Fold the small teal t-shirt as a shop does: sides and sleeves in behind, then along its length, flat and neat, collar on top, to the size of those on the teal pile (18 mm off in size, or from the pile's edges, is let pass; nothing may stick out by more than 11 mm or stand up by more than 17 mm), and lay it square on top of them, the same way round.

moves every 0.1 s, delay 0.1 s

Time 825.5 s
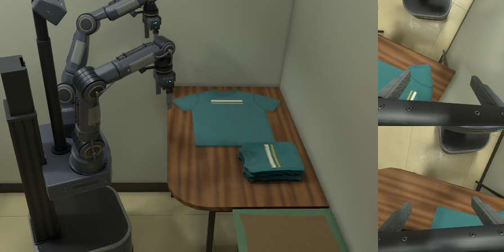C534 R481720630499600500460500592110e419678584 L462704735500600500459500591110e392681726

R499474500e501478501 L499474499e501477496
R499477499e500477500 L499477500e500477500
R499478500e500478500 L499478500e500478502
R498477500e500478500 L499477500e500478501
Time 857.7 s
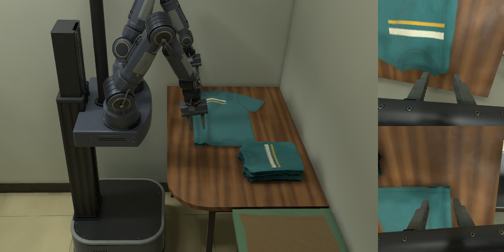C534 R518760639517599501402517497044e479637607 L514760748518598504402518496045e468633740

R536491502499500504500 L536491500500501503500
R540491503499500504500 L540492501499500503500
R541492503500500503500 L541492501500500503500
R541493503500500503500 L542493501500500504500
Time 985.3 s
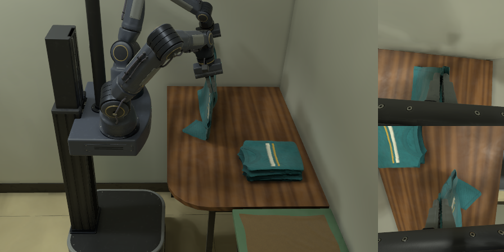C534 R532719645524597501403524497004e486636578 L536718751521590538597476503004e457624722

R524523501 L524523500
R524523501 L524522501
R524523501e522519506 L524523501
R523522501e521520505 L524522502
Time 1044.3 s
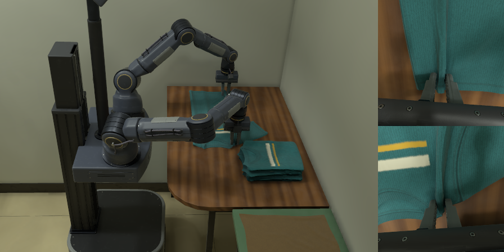C534 R559782643501600500600499503016e517717577 L556782749500600503400500498016e498682713

L497502500
hold
R498502500
hold
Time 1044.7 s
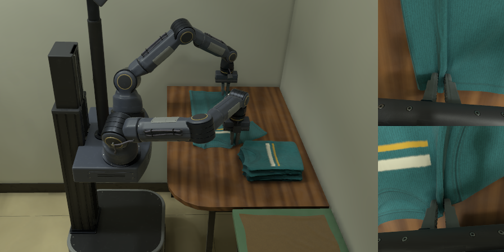C534 R559782643501600500600499503012e517716576 L555782749501600503400501498012e498682713

R498503500500500501494 L497503500501499500494
R497502499500500501494 L497502500501499500494
L496502500500500501494
R497503499
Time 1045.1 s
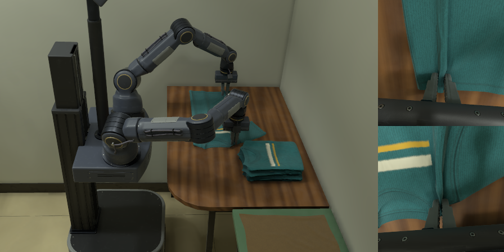C534 R558782643500600500600500503005e517717576 L555782749501600504400501497012e498681713

L496503500
R497502499
L496502500
hold
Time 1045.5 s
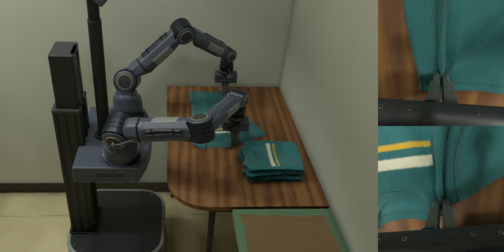C534 R558782643500600500600500503005e517716576 L555782749501600504400501498004e498681713

R498503499
hold
R498502499 L497503500
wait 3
R498501499499501500500 L498502500
R498500499 L498501500500499501500
R499497499 L497498500
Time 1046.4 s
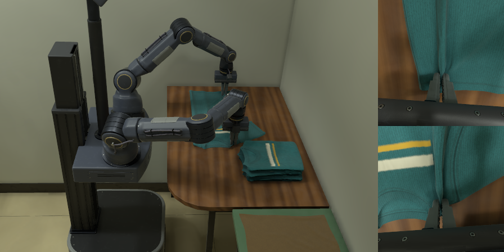C534 R557782643500600500600500502005e517716576 L555782749501600504400501498004e497681713

R499494499 L497495500
R498490500 L497491500
R496487500 L496487500
R494483499 L494482499
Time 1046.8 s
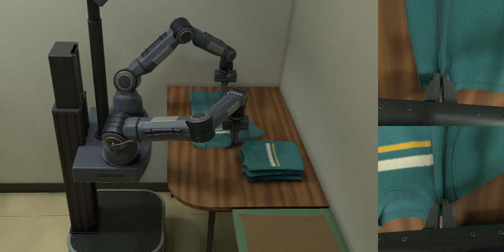C534 R557780643500600500600500502004e516715576 L554781750500600504400500497004e497680713

R492479499 L493479499
R491477499 L492478499
R489477499 L490477499
R488477499 L488476499
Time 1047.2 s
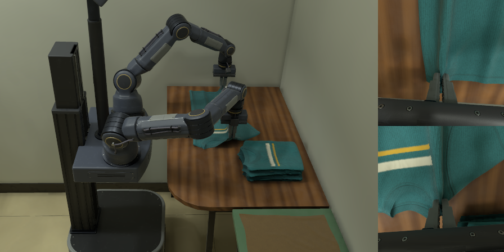C534 R554773643500600500600500502004e515710575 L551773750500600504400500497004e492676713

R487477499 L487477499
R485476499 L485476499
R483476498 L483476499
R482476498 L482476498
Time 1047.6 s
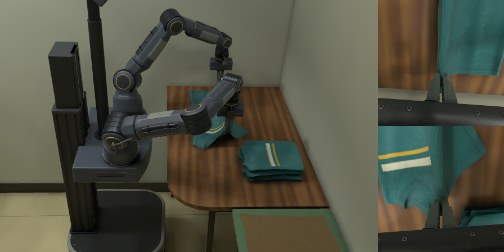C534 R549763642500600500600500502004e512704574 L546763750500600504400500497004e485670712

R481477498e494490496 L481476498
R481479499 L481478498
R481480498500500501500 L481480498
R481481498 L481482499500500501500
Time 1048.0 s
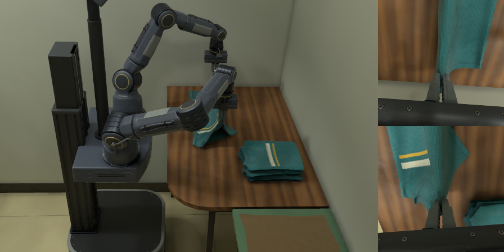C534 R542754642500600500600500502004e509699572 L539754749500600504400500497004e475664713

R481484498 L481483499
R481485498500500501500 L481484499500500501500
R480485498 L480485498500500501500
R480486499500500502500 L480486498500500502500
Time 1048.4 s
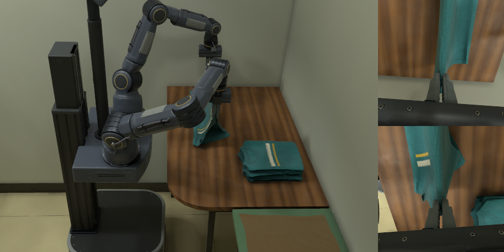C534 R534747642500600500600500502004e505695570 L531747749499600504400499497004e467660714

R481488499 L480487498
R482490498499500502500 L482489498500500502500
R483491498 L483491499
R484492499500500502500 L484493499500500502500
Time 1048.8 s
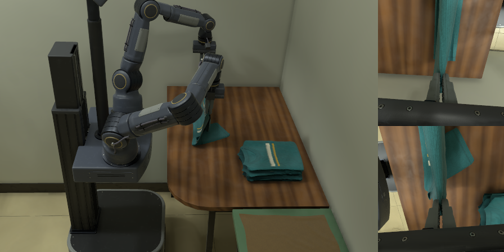C534 R527742642497600499600503502004e502691569 L524741749497600504400497497004e458657716

R485494499 L485494498
R487495498500500501500 L487494498500500501500
R487495499500500501500 L487495499500500501500
R487495499e499500498 L487495499500500502500
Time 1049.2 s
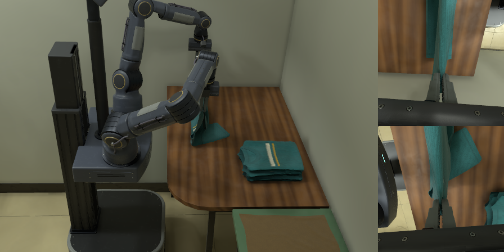C534 R521739642496600499600504502004e500689568 L518739749495600504400495497004e451656718

R488496499500500502500 L488496499
R489497498 L489497499500500501500
R490498498 L490498499500500501500
L493498499
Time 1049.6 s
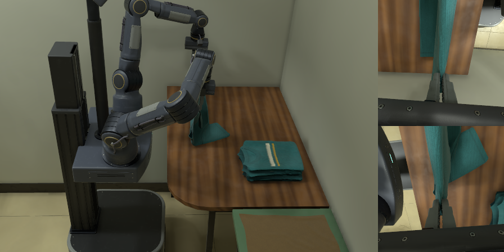C534 R516738642493600499600507502004e499688567 L513738749493600504400493497004e447656721

R497499500
hold
hold
hold
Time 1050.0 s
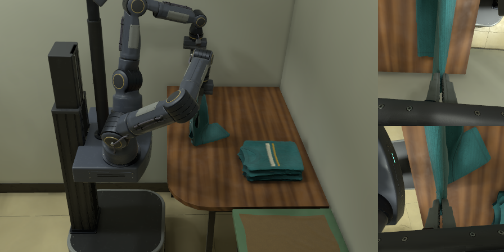C534 R515737642493600499600507502004e499688567 L512737749492600504400493497004e445656722

hold
hold
hold
hold
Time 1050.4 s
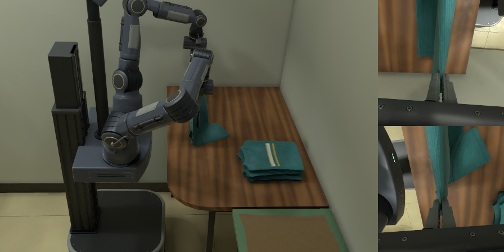C534 R515737642493600499600507502004e499688567 L512737749492600504400493497004e445656722

hold
hold
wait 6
R508501499500499502500 L509500500500500502500
R517502499500499504500 L518501501499501503500
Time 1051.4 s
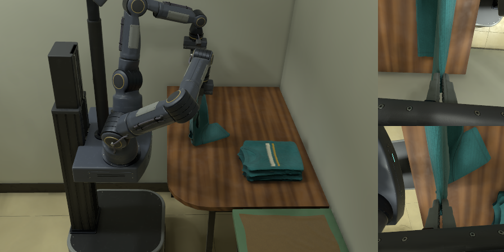C534 R515737642493600499600507502004e499688567 L512737748492600504400493497004e445656722

R522504500500499506500 L523503501499501504500
R520505501500500505500 L519505501500500505500
R517508501500500505500 L517508501500500506500
R515510501500500506500 L515510501500500506500
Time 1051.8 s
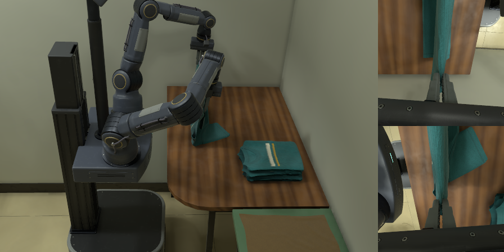C534 R523739642486599499599514503004e503692569 L520739749487599503401487498004e460658715

R515515500500500507500 L515515501500500506500
R514519501499500506500 L514519500499500506500
R513522500499500506500 L513522501499500506500
R513523501500500507500 L513523501500500507500
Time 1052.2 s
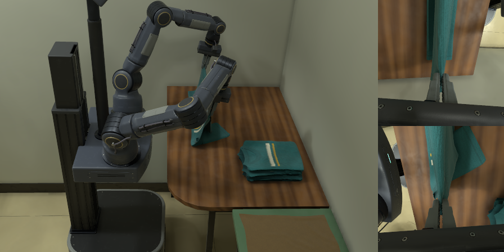C534 R529745642477597499597523503004e508698572 L527745749478597503403478498004e474663711

R513523500500500506500e508511509 L513522500500500507500
R513522500499500506500e507509511 L513522500500500506500
R512520501499500505500 L512520501499500505500
R513520501500500506500 L513520501500500505500
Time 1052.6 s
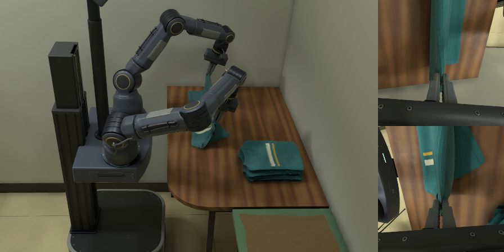C534 R535755642468595499595532503004e512703576 L532755749468595503405468498004e487671710

R513520500500500506500 L513520501500500505500
R513519500500500505500 L513519500500500505500
R513518501500500504500 L512518501500500504500
R512517501500500503500 L513517500500500503500
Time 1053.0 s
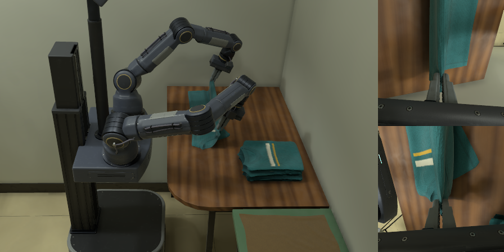C534 R541763642460592499592540503004e516710580 L538763749461592503408461498004e498681711

R512515500500500502500 L512515500500500502500
R512514500500500501500 L512513501500500502500
R513513500500500501500 L513513501500500502500
R512512501500500501500 L512513500
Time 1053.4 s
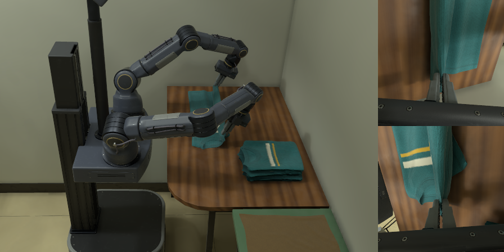C534 R547770642457590499590543503004e519716585 L544770749457590503410457498004e505690712

R512512501 L512512500500500501500
R512511500499500501500 L512511501
R512510500 L512510501
R512510501 L512510500
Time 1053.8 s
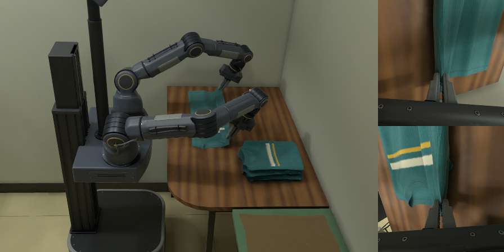C534 R552776642455589499589545502004e520720590 L550776750455589502411455498004e509698714

R512509500500500500500 L512508500
R511507500 L511507500500500501500
R506504500 L506504500
L501501500500500500500
